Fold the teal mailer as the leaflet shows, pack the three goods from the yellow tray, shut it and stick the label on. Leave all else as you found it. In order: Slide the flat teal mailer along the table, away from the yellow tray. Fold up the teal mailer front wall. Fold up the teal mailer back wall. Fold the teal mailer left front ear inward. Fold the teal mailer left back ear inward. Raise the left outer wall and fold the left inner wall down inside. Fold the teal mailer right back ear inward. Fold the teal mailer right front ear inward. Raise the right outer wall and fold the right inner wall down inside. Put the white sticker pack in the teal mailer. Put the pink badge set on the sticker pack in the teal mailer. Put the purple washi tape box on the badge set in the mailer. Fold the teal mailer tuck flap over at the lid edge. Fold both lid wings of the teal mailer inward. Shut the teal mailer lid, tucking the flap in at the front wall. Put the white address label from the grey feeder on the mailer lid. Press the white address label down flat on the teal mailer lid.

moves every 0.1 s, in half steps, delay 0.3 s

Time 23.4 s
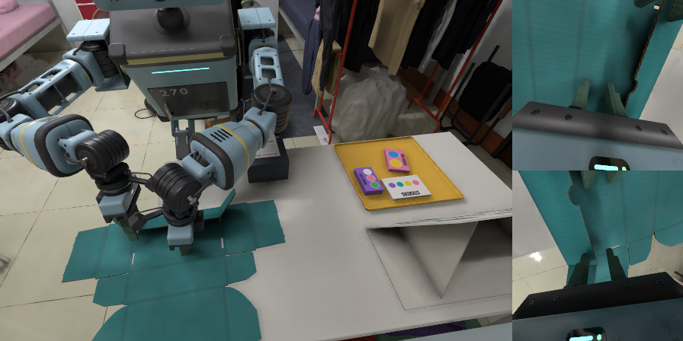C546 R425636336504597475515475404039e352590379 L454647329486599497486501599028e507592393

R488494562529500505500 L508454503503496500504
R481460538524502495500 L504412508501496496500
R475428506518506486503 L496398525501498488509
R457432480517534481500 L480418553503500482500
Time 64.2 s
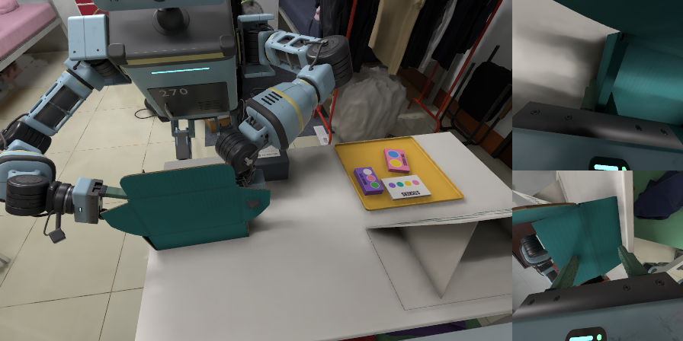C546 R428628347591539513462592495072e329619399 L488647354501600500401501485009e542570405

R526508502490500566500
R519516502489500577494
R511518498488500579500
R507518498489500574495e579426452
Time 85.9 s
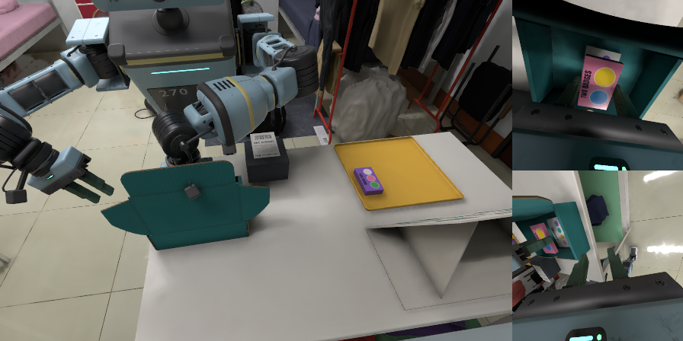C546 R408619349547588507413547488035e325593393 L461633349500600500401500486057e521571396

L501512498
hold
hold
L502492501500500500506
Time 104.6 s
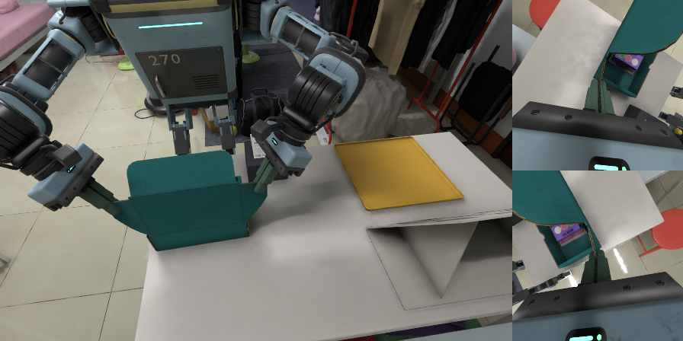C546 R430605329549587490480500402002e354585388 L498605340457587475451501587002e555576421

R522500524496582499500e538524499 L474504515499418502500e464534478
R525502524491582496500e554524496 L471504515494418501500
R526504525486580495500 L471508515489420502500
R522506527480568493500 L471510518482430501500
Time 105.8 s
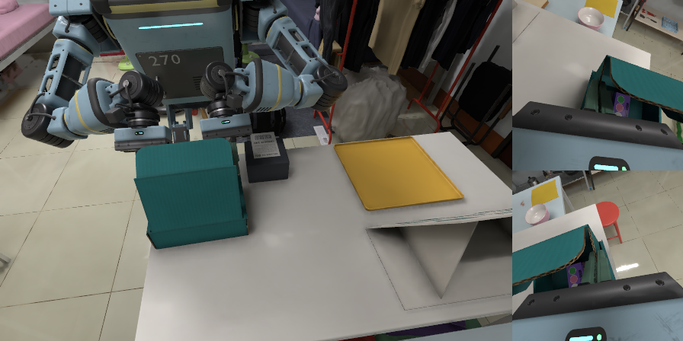C546 R437610347506564423400504495002e362602394 L485610354518563424403496474002e546595421

R497508508487488508500 L498512506
R493496512496486512500 L500506500
R488482536500490507500 L501504498501500498500
R480480543500482503500
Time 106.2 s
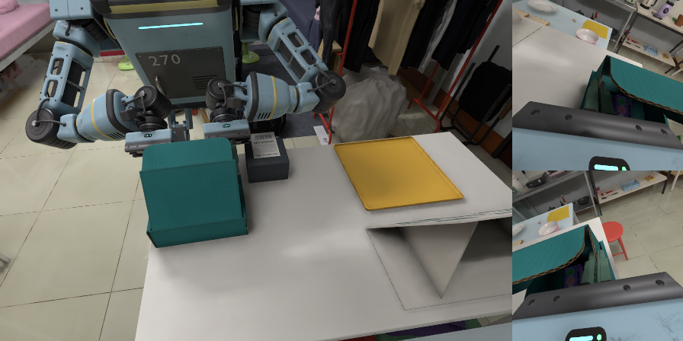C546 R437614351509544411400506493006e357609400 L484615358519543412403493475002e548601427

R463494519503462500500e397488537
R450508497506446499500e350460555
R449512494506438502500e348432558
R457510497505434506500e371428560
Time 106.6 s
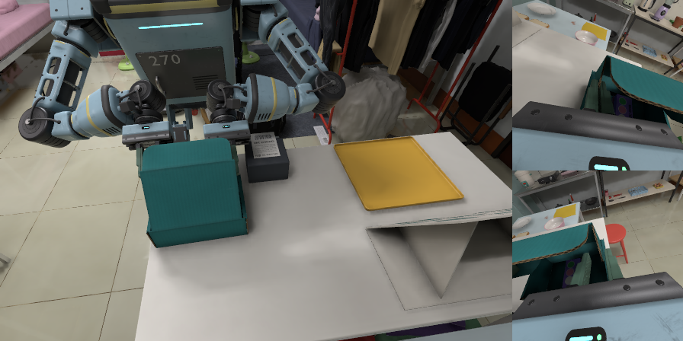C546 R434612357517543411402500481026e350608401 L484615359519542411403494476002e548601427

R464498498504436515507e411436545
R477460487495446536500e463442502
R493426477485456556513e513454460
R504408475482464569500e549458429
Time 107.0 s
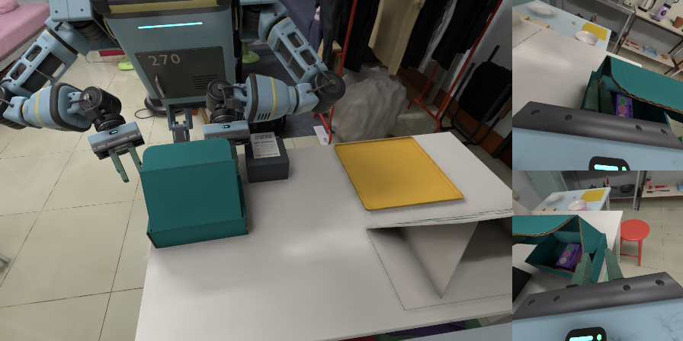C546 R424614357552547428419500441026e321596413 L484615358519542412403494476002e548601427

R506402479482470574504e569442412
R534402488485474576500e605418391
R574412498490480576500
R608438504492482570500
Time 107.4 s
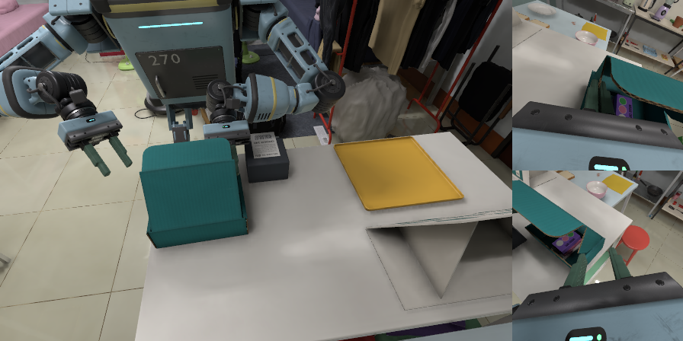C546 R422600354553562442449469420041e320586407 L484615359519542412403494476002e548601427

R625476504494482561503
R620506504498484546500
R608520504499486532500
R578532509499492517500
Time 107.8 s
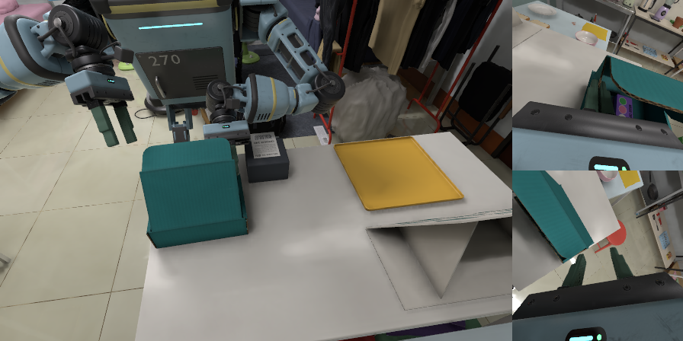C546 R436582353524579443489444418045e350567385 L484615359520542411403494476002e547602427

R546542515
R519546517498500499500
R505546519e502520501
R499532514
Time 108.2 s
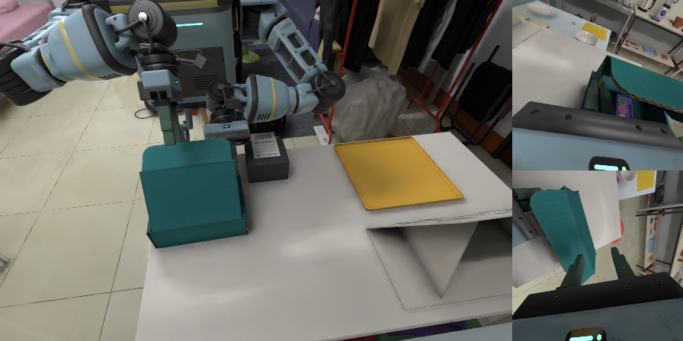C546 R458586355508583444513443419048e379561381 L484615359519542411403494476002e547602427

R500520510
R501512506
hold
R500502500
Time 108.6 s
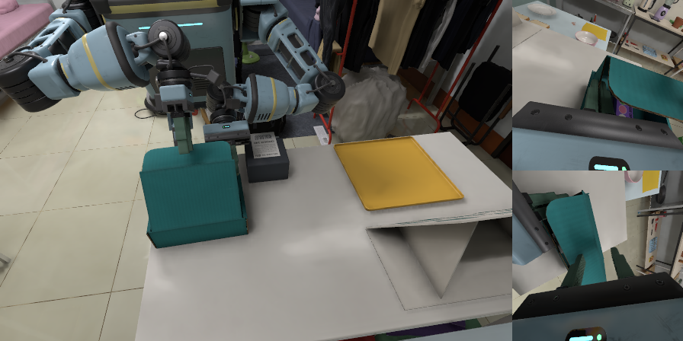C546 R461595358509582443513443419048e380565381 L484615359520542411403494476002e548602427

hold
hold
L506502495504508495524
L510500497504514491500
L504488521503512492500
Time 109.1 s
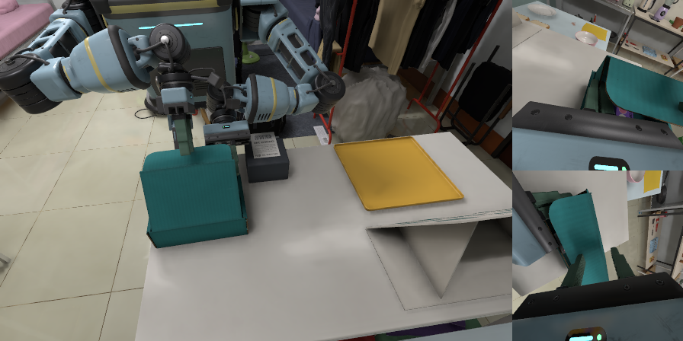C546 R461596359509582443513443419048e380566381 L484615359519542411403494476002e548602427

L498476546501512496500
L514486538509532492500
L534502518518554489500
L543508510523560493500e599424591
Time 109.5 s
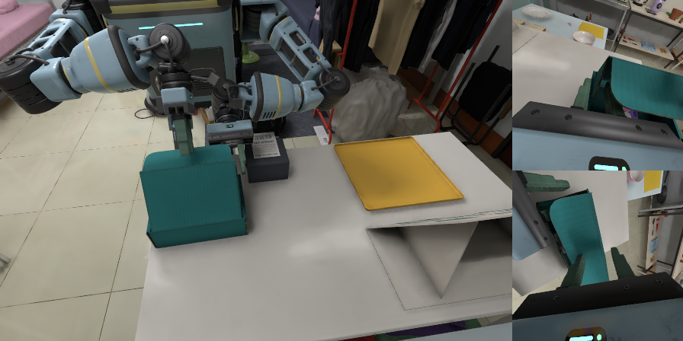C546 R461596359509582444513443419048e380566381 L485614360515543411401500483026e551600429

L540510510525556497500e579428585
L539508512526552499500
L538506499530538507487
L537506475538518519500
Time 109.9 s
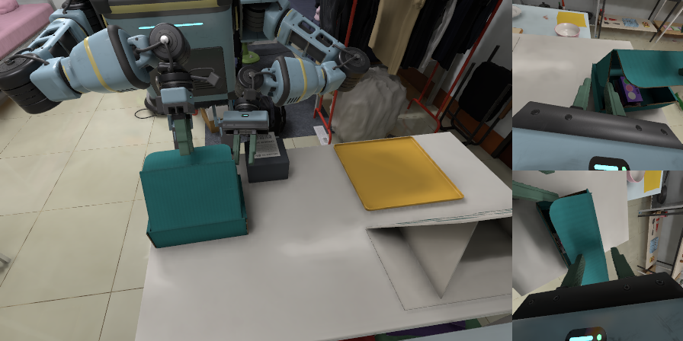C546 R461596359509582444513443419048e380566381 L491614366490552416401506516026e568589442

L535506457545504524475
L531508443546496525500e481500458
L524510433548494526500e466522442
L517510428548492529500e456524429
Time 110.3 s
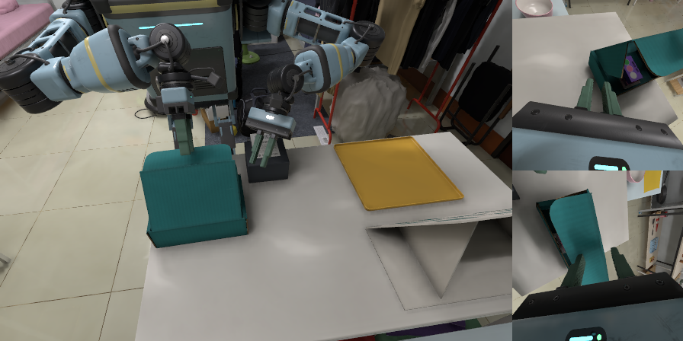C546 R461596359509582444513443419048e380566381 L499615365465568436409493542013e576576451

L508514433545494529500
L497524445539496527500
L489528452534498528500
L488530453532498527500
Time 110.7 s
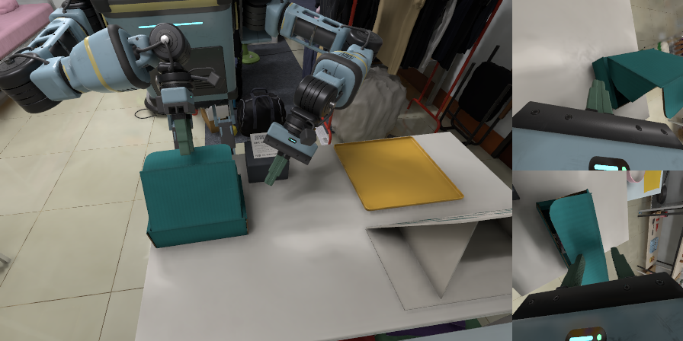C546 R461596359509582444513443419048e380565381 L505617351452578460413462530000e570578439

L490530457529498525500
L488524466521498519500
L488520476514498511500
L487518480511498508500
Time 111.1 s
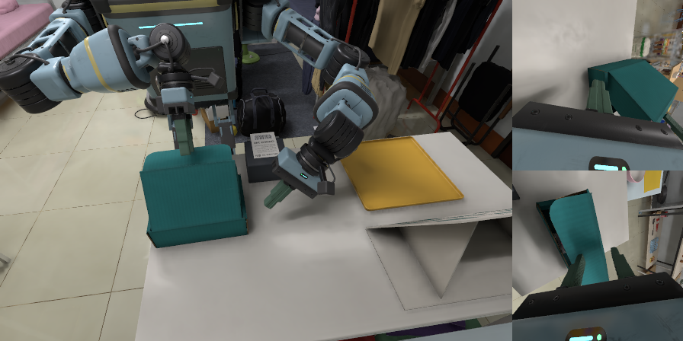C546 R461596359509582444513443419048e380565381 L503623340436574481423438515000e557583425

L486518482510500510500
L486518482510500510500
L487518480511500508500
L487518480511500508500
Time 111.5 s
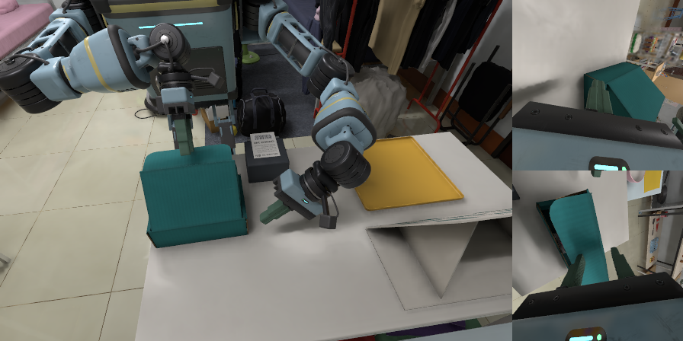C546 R461596359509582444513443419048e380565381 L501627334428568490431428505000e546585416

L474516485508500509500
L453516489
L435514493
L424512495
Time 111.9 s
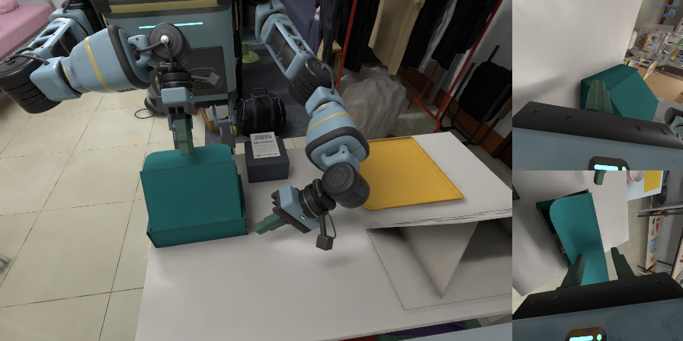C546 R461596359509582444513443419048e380565381 L498631330422563496437422499000e532584408

L428508503
L438504513e522520514
L457502517
L474502515
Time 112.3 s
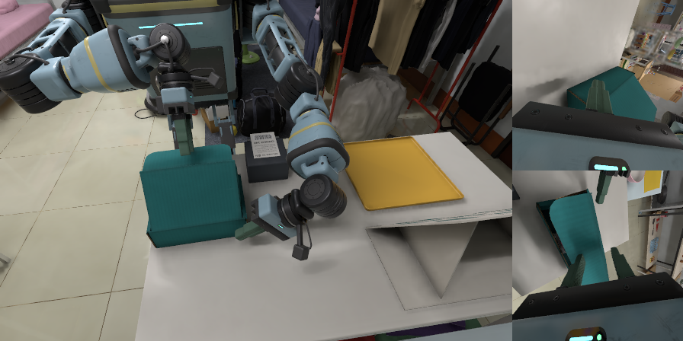C546 R461596359509582444513443419048e380565381 L484634328421562497438421498000e524586405

L487498508
hold
L500500500
hold
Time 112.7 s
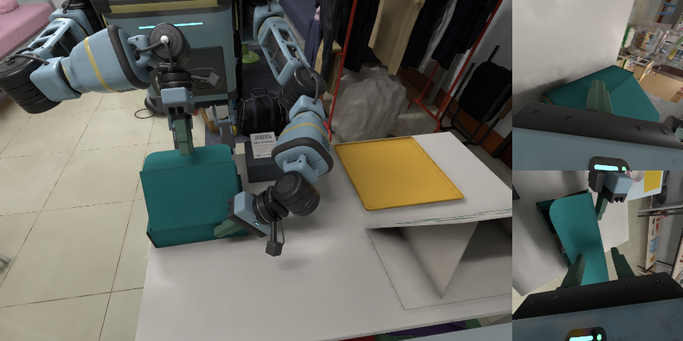C546 R461596359509582444513443419048e380566381 L474635331421562497438421498000e528589408

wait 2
R496518502
R492538507
R492556507
R495564504
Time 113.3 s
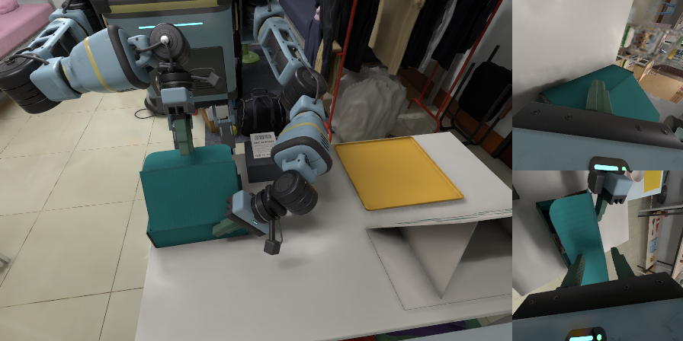C546 R461596359509582444513443419048e380566381 L473635331421562497438421498000e529589409

R497562498
R499556492503500502500
R500552480524500505500
R502546471544500508500
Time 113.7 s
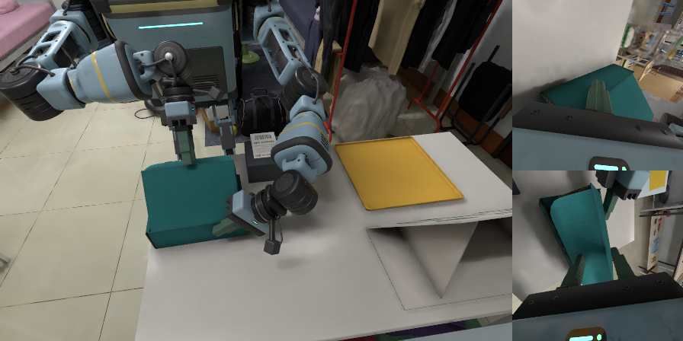C546 R460606361509582444513443419048e379571382 L473634331421562497438421498000e529589409

R502536481538502506500 L499502502503500500500
R500526497523502503500
R498522506514500501500
R497520510513500502497
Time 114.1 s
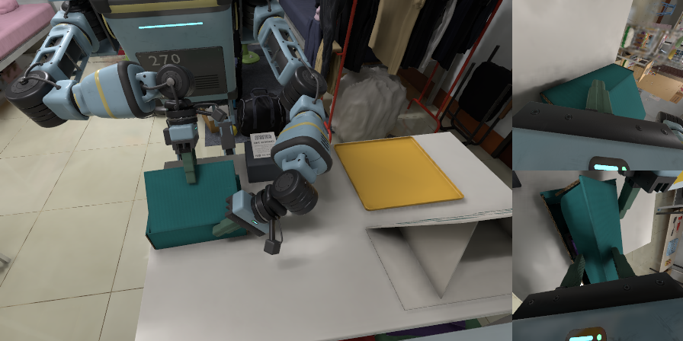C546 R460616358506591459515458410049e380576382 L473634331421562497438421498000e529589408

R496520515518500503500
R494518521522500504514
R494516528523500503500
R494514531520502503512e502506501
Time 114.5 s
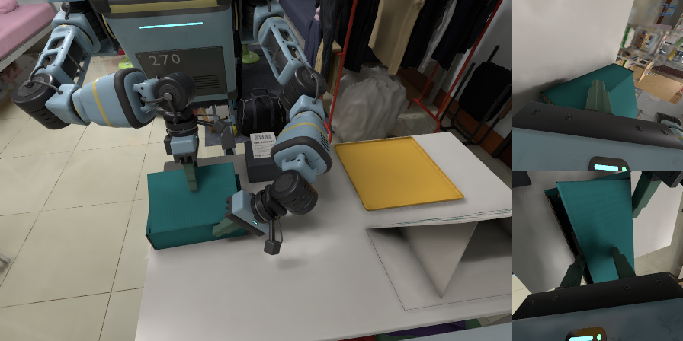C546 R460620358504596471515471406050e381578383 L473634331421562497438421497000e528589408

R495520526515502504500
R497526518
R499528512504500501500
R498526506506500499500
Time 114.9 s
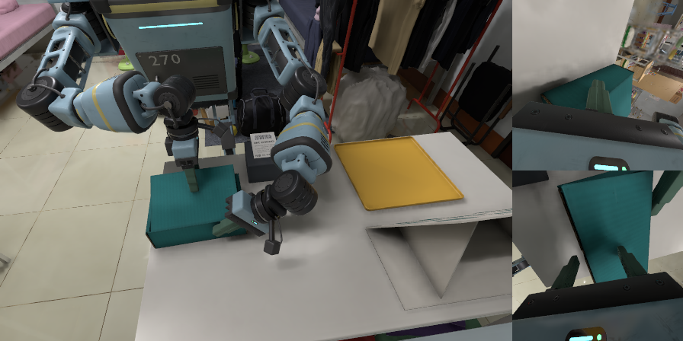C546 R459623364502599485515485402072e382579383 L473635332421562497438421497000e528590408

R499522502
R499518502
R499510502502500501500
hold
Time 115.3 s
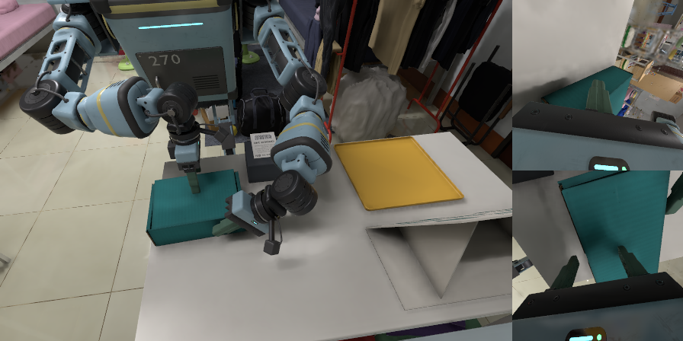C546 R458628366502599489515489402072e381582384 L473635332421562497438421497000e528589408

hold
R498470506503498502497 L514470495
R494442511504496501500 L525440494500498500500
R489440504504502501496 L524420505499494502500
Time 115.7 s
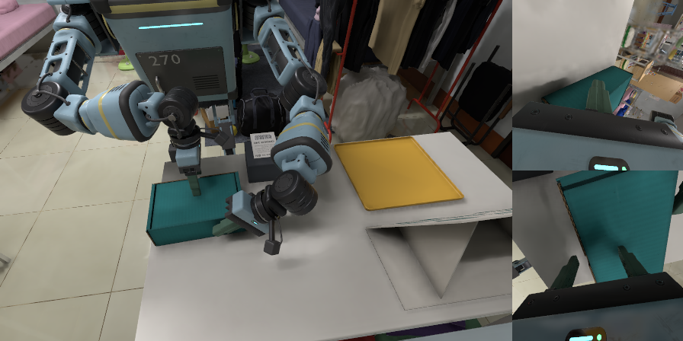C546 R458630366502599489515489402072e381583384 L473635332421562497438421497000e528589408

R481460495506510502494 L517426523499488502500
R474474485504518501500 L506438532498478503500e587492548
R467480480504526501500e475476493 L496452535496468505500
R463484479504530501494e470466493 L489460537497464508518
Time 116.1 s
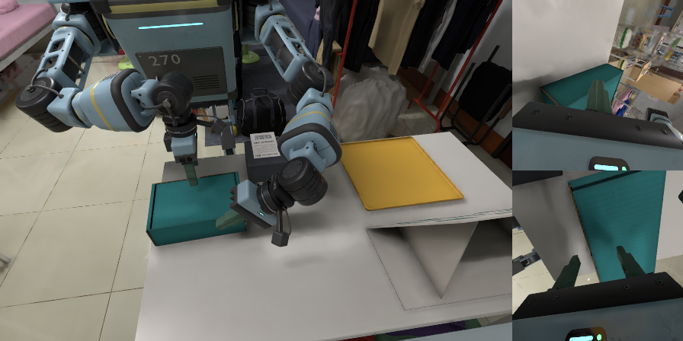C546 R457621368501600492516492402067e381579383 L477624331421561495439421496000e534586410

R453484472504538501500e466474495 L487466540496462509500
R444484465506548502500e462482497 L487472543494458508500
R441486462506554502494e460472497 L489478544495456506509
R443486462504556501500e461474498 L489480542497460508500
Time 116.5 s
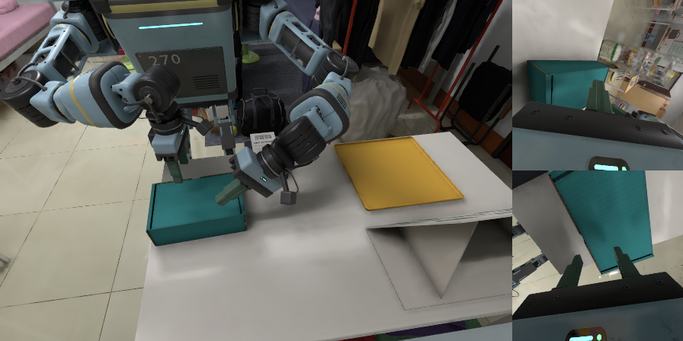C546 R450616364499600495498495400057e376574382 L477612338423559477443419485004e552585421

R445490463504556501500e466488502 L490488540497464508500
R444494465506556502500 L491494538497466508500e516518532
R445492466505556504497 L492492537495466506505e504540528
R444494465505558504500 L493496535496466505500
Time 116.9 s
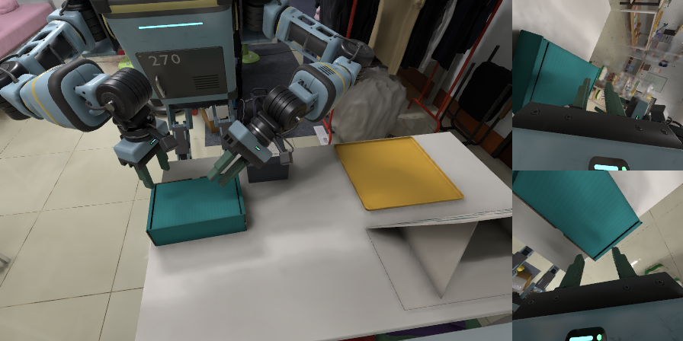C546 R438613356498600500461499408051e367569381 L475607348431553451454416473027e564581432

R445492463503558502497 L496494532495466506504
R448494463503558502500 L496494532495466506500
R447496464503558502497 L497496530495470506500
R447496464503556502500 L499496522496478505500
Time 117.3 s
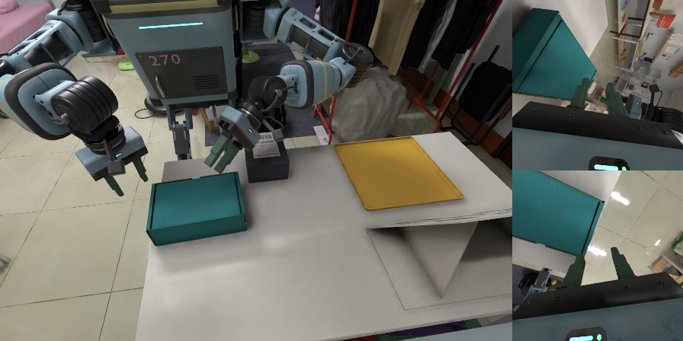C546 R426611348497600506425502434048e361569382 L473606356443549434466413465032e566587438

R445498460503556502497 L498498516498482503504
R447498460503556502500e485490504 L499498514498484503500
R437496454505562504495e486486502 L498498513498488503500
R422496441505576504500e489486502
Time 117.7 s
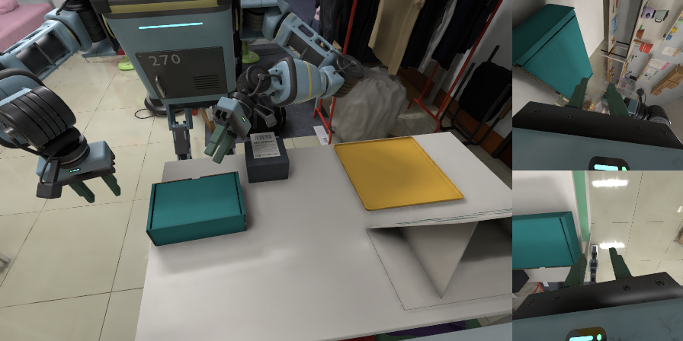C546 R415610340499600509404502472042e356569383 L472605363457544421478410462036e563597441

R426500446505568504500 L499502502500498500500
R460498470502534501500
hold
hold
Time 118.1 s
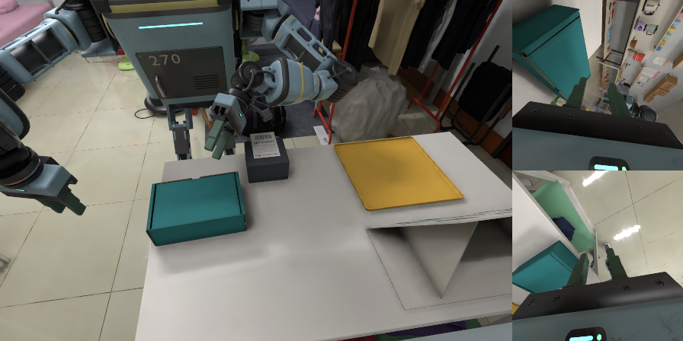C546 R400609330503599513402500521034e353566384 L472604365463542417483409461040e560601441

hold
R500500500500500500500 B498499503
B495497512
B489494526
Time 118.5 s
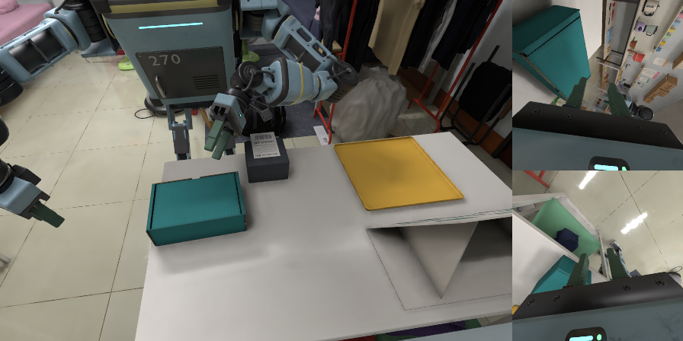C546 R395609326505599514407500536034e353566384 L472604365463542417483409461040e560601441

B483490540
B479486553
B475483563
B472481569
